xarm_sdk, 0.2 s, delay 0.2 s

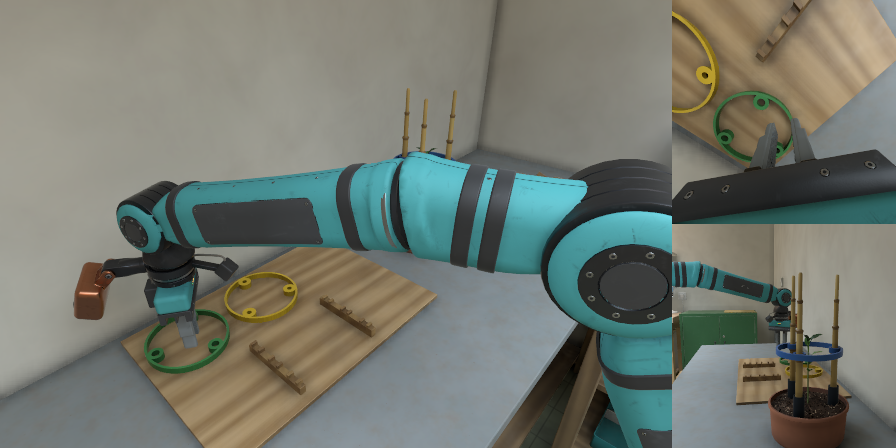R 866 -49 82, -1 -1 -100, -54 84 0, 20. Base. Camera 433 347 590, 33 -80 -50, -93 -37 -3
arm.set_servo_cartesian([865.8, -48.7, 82.3, 180.0, -0.6, -147.3])
arm.set_gripper_position(156)
base.move(0.0, 0.0, 0.0)

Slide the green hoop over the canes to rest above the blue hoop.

arm.set_servo_cartesian([881.7, -25.9, 47.1, 179.9, -0.3, -147.2])
